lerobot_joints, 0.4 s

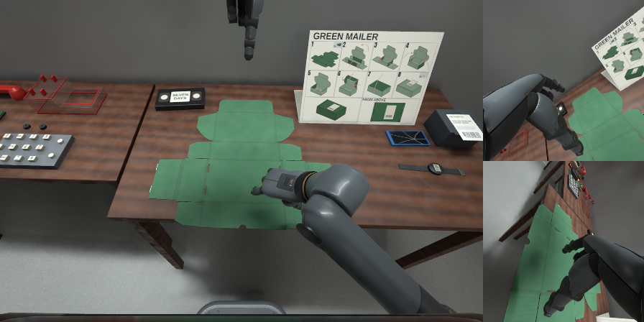R joints -8 34 -36 141 17 -70 -20, 400 -89 97, 28 -13 -95, 43 90 1, 71, tips 17 -13 122, 29 105 124, 6 44 75, -13 40 66. L joints 102 46 -73 82 -104 80 -121, 606 -13 393, 0 0 -100, -100 0 0, 71, tips 17 13 122, 29 -105 124, 6 -44 75, -13 -40 67. Torso joints 673. Base. Head 0 54. Camera 123 0 637, 58 0 -81, 0 -100 0
{"right_j1.pos": -8.5, "right_j2.pos": 33.7, "right_j3.pos": -36.2, "right_j4.pos": 140.6, "right_j5.pos": 17.3, "right_j6.pos": -70.3, "right_j7.pos": -20.2, "right_grip.pos": 74, "right_thumb_x.pos": 16.8, "right_thumb_y.pos": -12.9, "right_thumb_z.pos": 121.9, "right_index_x.pos": 29.0, "right_index_y.pos": 104.9, "right_index_z.pos": 123.5, "right_middle_x.pos": 5.6, "right_middle_y.pos": 44.0, "right_middle_z.pos": 75.1, "right_ring_x.pos": -13.1, "right_ring_y.pos": 40.4, "right_ring_z.pos": 66.4, "left_j1.pos": 101.9, "left_j2.pos": 46.4, "left_j3.pos": -72.7, "left_j4.pos": 82.4, "left_j5.pos": -104.2, "left_j6.pos": 80.2, "left_j7.pos": -120.6, "left_grip.pos": 74, "left_thumb_x.pos": 16.8, "left_thumb_y.pos": 13.0, "left_thumb_z.pos": 121.8, "left_index_x.pos": 29.0, "left_index_y.pos": -104.9, "left_index_z.pos": 123.5, "left_middle_x.pos": 5.6, "left_middle_y.pos": -44.0, "left_middle_z.pos": 75.1, "left_ring_x.pos": -13.1, "left_ring_y.pos": -40.5, "left_ring_z.pos": 66.9, "t1.pos": 672.5, "forward.pos": 0.0, "left.pos": 0.0, "turn_left.pos": 0.0, "pan.pos": 0.0, "tilt.pos": 54.4}

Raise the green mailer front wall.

{"right_j1.pos": -4.6, "right_j2.pos": 30.7, "right_j3.pos": -47.8, "right_j4.pos": 141.2, "right_j5.pos": 10.7, "right_j6.pos": -68.9, "right_j7.pos": -24.6, "right_grip.pos": 74, "right_thumb_x.pos": 16.8, "right_thumb_y.pos": -12.7, "right_thumb_z.pos": 121.9, "right_index_x.pos": 29.1, "right_index_y.pos": 105.0, "right_index_z.pos": 123.5, "right_middle_x.pos": 5.6, "right_middle_y.pos": 43.9, "right_middle_z.pos": 75.0, "right_ring_x.pos": -12.9, "right_ring_y.pos": 40.0, "right_ring_z.pos": 66.8, "left_j1.pos": 101.9, "left_j2.pos": 46.3, "left_j3.pos": -72.6, "left_j4.pos": 82.4, "left_j5.pos": -104.2, "left_j6.pos": 80.2, "left_j7.pos": -120.6, "left_grip.pos": 74, "left_thumb_x.pos": 16.8, "left_thumb_y.pos": 12.6, "left_thumb_z.pos": 122.0, "left_index_x.pos": 29.1, "left_index_y.pos": -105.0, "left_index_z.pos": 123.5, "left_middle_x.pos": 5.6, "left_middle_y.pos": -44.0, "left_middle_z.pos": 75.0, "left_ring_x.pos": -12.9, "left_ring_y.pos": -40.1, "left_ring_z.pos": 67.3, "t1.pos": 672.5, "forward.pos": 0.0, "left.pos": 0.0, "turn_left.pos": 0.0, "pan.pos": -0.1, "tilt.pos": 54.4}
